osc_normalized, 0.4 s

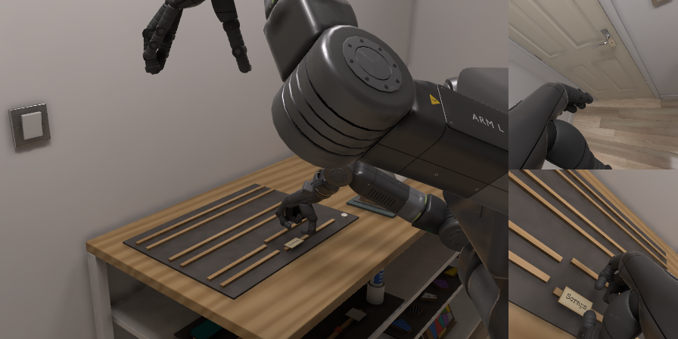R 331 -397 39, 0 0 -100, 82 -57 0, 17, tips 17 24 106, 17 70 107, 7 44 74, -10 40 66, -22 39 59. L 467 82 531, 0 0 -100, -100 0 0, 96, tips 15 12 123, 21 -106 124, 4 -106 125, -13 -107 122, -28 -104 102. Base. Camera 331 787 646, 8 -93 -35, -100 -9 0

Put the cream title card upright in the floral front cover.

[0.004, 0.013, -0.030, -0.004, 0.004, 0.003, 0.64, 0.000, 0.000, 0.000, 0.000, 0.000, 0.000, 0.000, 0.000, 0.000, 0.000, 0.000, 0.000, 0.000, 0.000, 0.000, -0.001, -0.002, 0.000, 0.000, 0.000, 0.000, -1.00, 0.000, 0.000, 0.000, 0.000, 0.000, 0.000, 0.000, 0.000, 0.000, 0.000, 0.000, 0.000, 0.000, 0.000, 0.000, 0.000, 0.000, 0.000]
